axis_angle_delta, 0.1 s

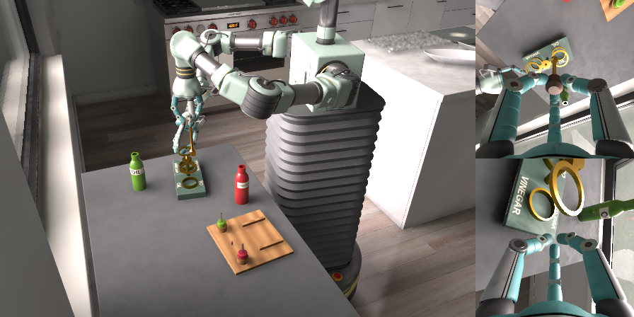R 578 26 60, 43 63 -64, 90 -22 39, 9, tips 0 -12 146, 11 6 147, -11 6 147. L 541 189 269, 0 0 -100, -11 99 0, 22, tips 0 18 146, 17 -10 146, -16 -9 145. Base. Camera 623 1353 880, -17 -82 -55, -98 20 0

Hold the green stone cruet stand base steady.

right position: 0.0 0.0 0.0; gripper: 0.9; thumb: 0.0 0.0 0.0; index: 0.0 0.0 0.0; middle: 0.0 0.0 0.0
left position: 1.7 -3.7 -0.1; rotation: 0.00 -0.03 1.00 16.5; gripper: 0.7; thumb: 0.0 -1.7 -0.9; index: -2.2 1.3 -1.4; middle: 2.2 1.2 -1.3
base: 0.0 0.0 0.0
